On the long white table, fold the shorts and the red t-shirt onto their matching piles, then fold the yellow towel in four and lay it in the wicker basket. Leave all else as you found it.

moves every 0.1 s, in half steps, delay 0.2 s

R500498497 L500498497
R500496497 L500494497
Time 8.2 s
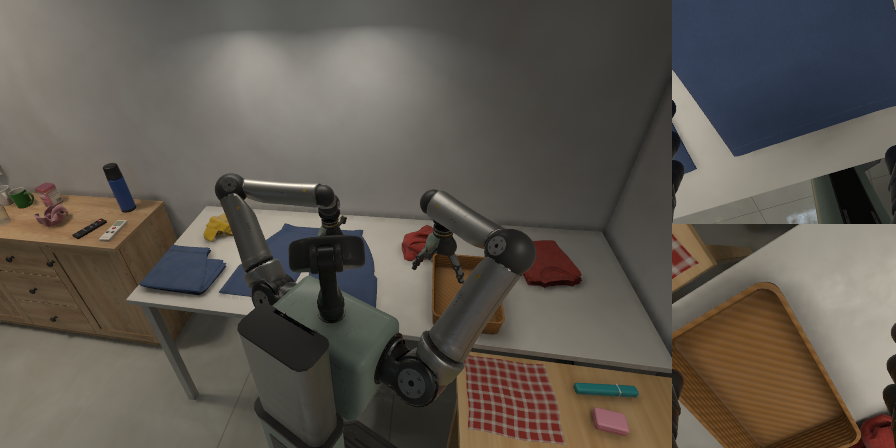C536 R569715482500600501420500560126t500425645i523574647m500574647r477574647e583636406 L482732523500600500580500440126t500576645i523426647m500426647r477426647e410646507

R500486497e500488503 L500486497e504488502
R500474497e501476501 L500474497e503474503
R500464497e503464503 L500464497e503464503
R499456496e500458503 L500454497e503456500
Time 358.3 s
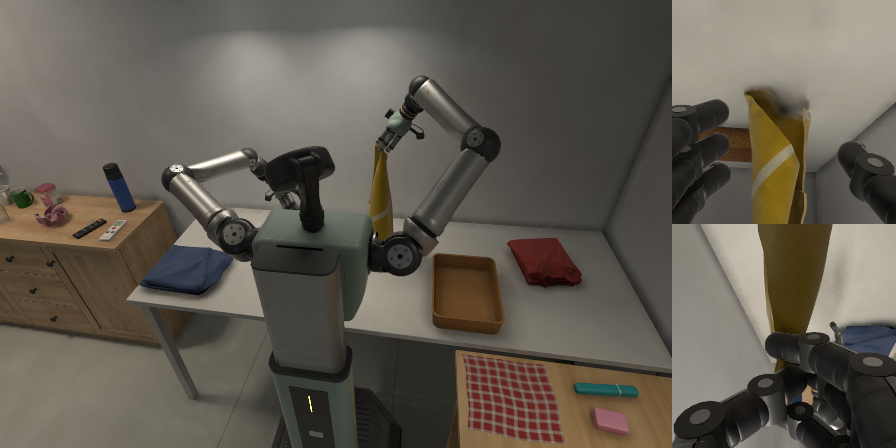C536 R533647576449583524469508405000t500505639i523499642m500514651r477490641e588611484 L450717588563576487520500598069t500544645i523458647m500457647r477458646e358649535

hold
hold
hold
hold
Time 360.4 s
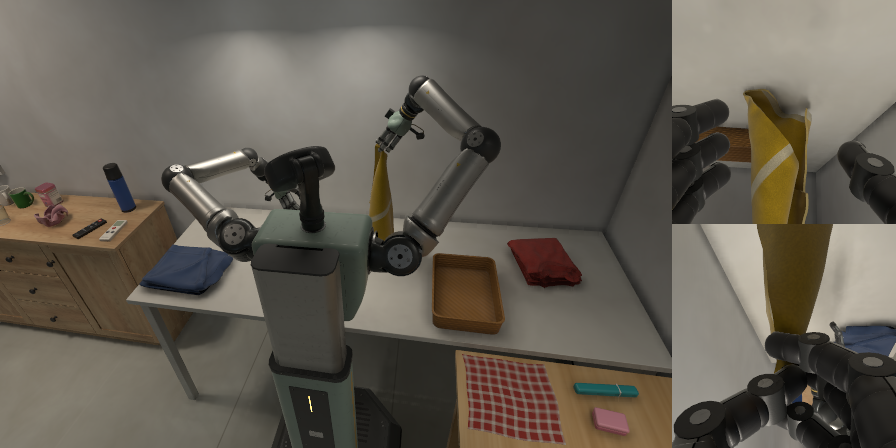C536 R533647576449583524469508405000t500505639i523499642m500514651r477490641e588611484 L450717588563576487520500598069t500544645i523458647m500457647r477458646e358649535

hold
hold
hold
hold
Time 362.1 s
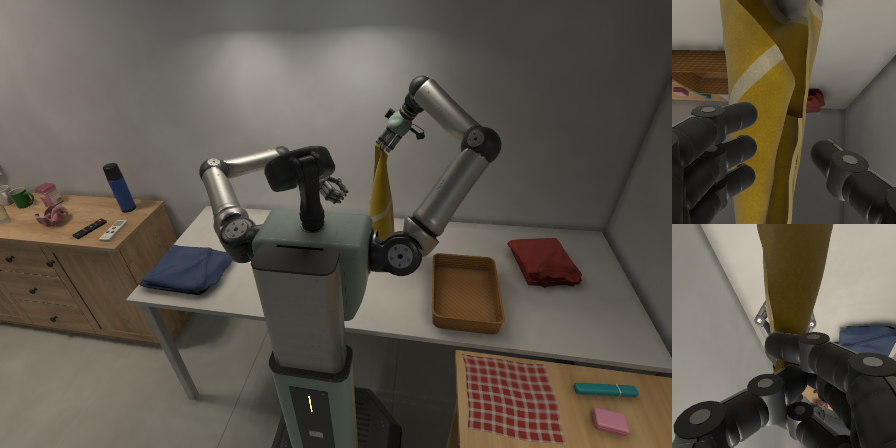C536 R533647576449583524469508405000t500505639i523499642m500514651r477490641e588611484 L498707594579553469536501593028t500523643i523476646m500477646r477476646e386655556

L542490503498504491500t500506502i500498501m500498501r500499501
L521492500r500499501
L506496498500500497500
hold
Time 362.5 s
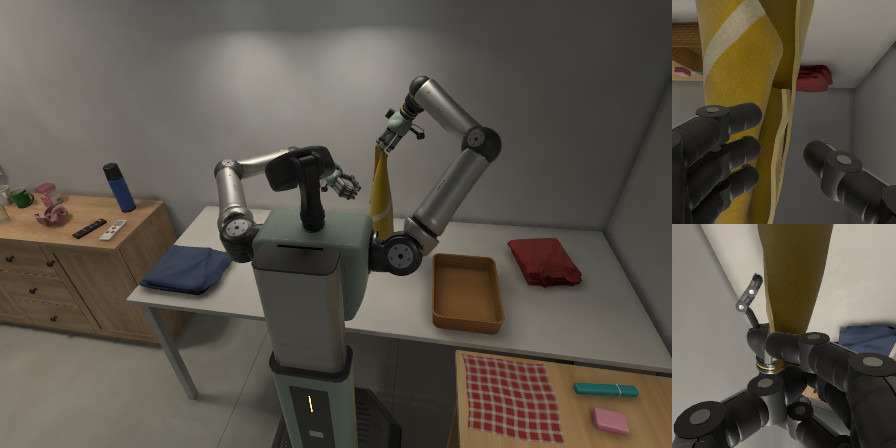C536 R534647576449583524469508405000t500505639i523499642m500514651r477490641e588611484 L509705595581547465540501592029t500524644i523477646m500477646r477476646e393658559

hold
hold
hold
hold
hold
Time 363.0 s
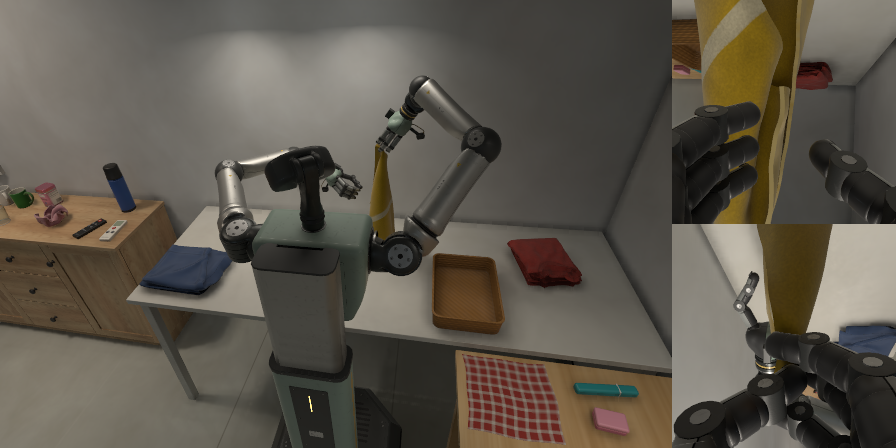C536 R534647576449583524469508405000t500505639i523499642m500514651r477490641e588611484 L509705595581547465540500592032t500525644i523476646m500476646r477476647e393659559

hold
hold
hold
hold
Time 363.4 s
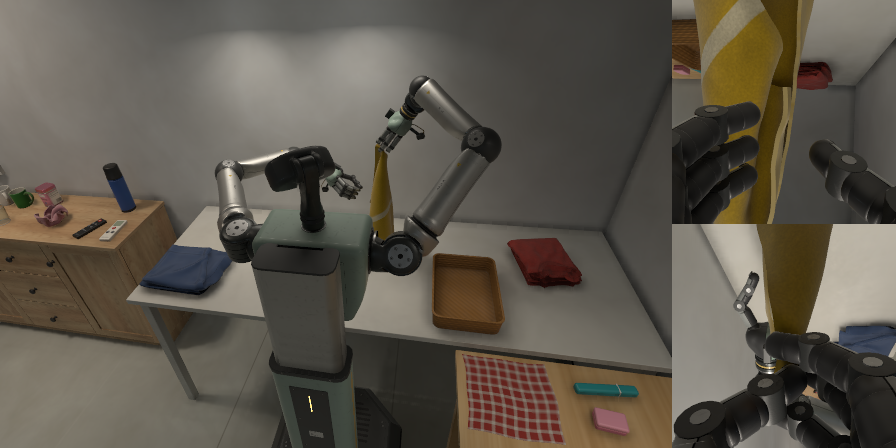C536 R534647576449583524469508405000t500505639i523499642m500514651r477490641e588611484 L509705595581547465540500592032t500525644i523476646m500476646r477476647e393659559

hold
hold
hold
hold
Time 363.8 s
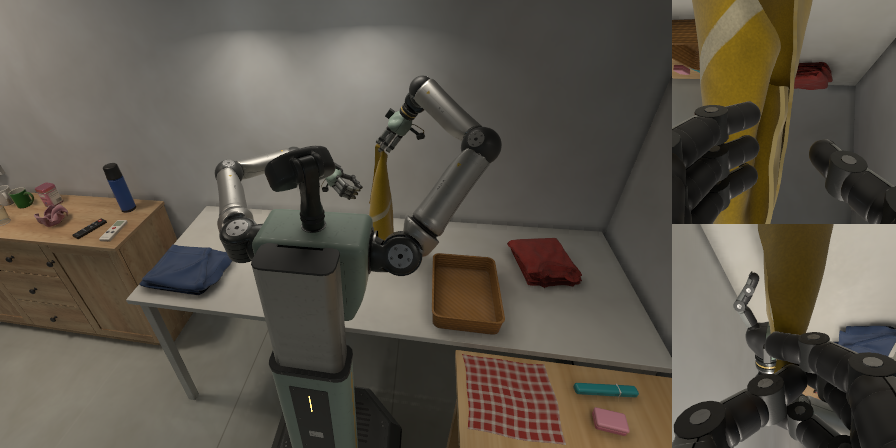C536 R534647576449583524469508405000t500505639i523499642m500514651r477490641e588611484 L509705595581547465539500592032t500525644i523476646m500476646r477476647e393659559

hold
L507504493
L520510490
L534518484
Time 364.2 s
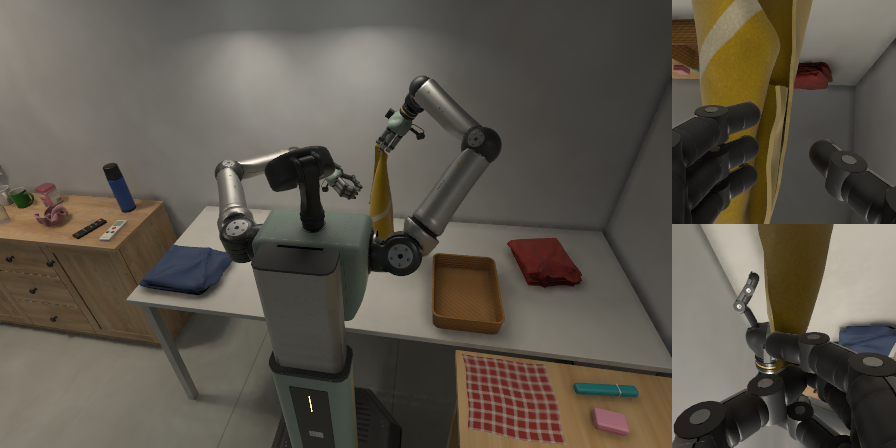C536 R533647576449583524469508405000t500505639i523499642m500514651r477490641e588611484 L509705595581547465539500592032t500525644i523476646m500476646r477476647e393659560

L544522480
L545522479
L539520481
L531516483
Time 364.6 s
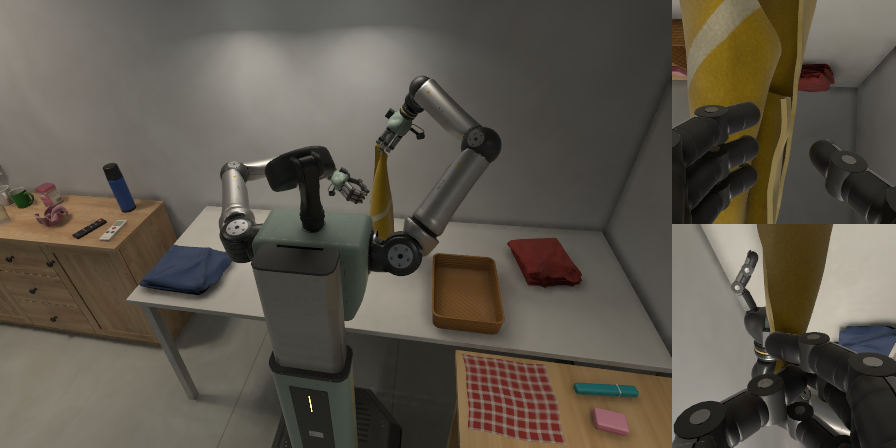C536 R534647576449583524469508405000t500505639i523499642m500514651r477490641e588611484 L518710591581547465540500592032t500525644i523476646m500476646r477476647e399662561

L522510489
L512506492
hold
L499498499
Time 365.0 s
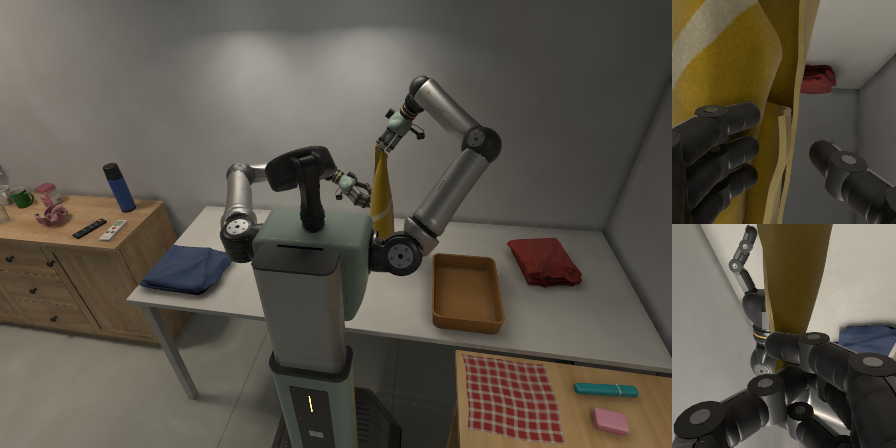C536 R534647576449583524469508405000t500505639i523499642m500514651r477490641e588611484 L524713589581547465540500592032t500525644i523476646m500476646r477476647e402664562

hold
hold
hold
hold
hold
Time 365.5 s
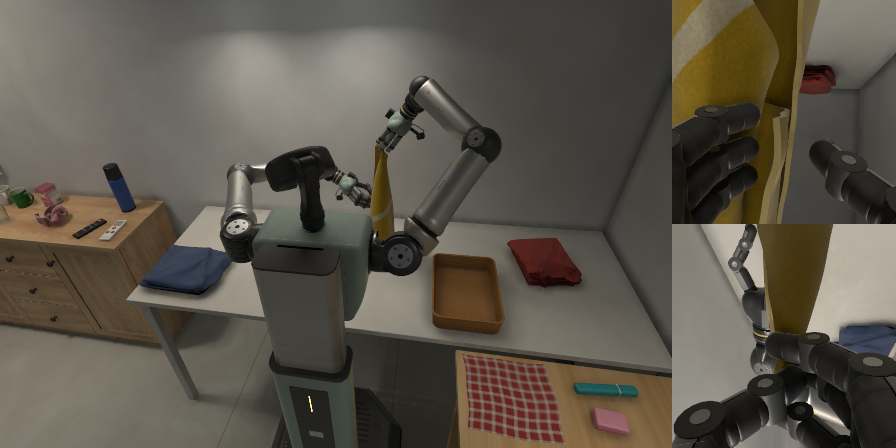C536 R534647576449583524469508405000t500505639i523499642m500514651r477490641e588611484 L524713589581547465540500592032t500525644i523476646m500476646r477476647e402664562

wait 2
L502498496t500498500i500503500m500502500r500503500
L505498493t500496500i500505500m500504500r500505500
L505498490r500505500
L505498490t500496500i500505500m500504500r500505500
Lt500496500i500505500m500504500r500505500
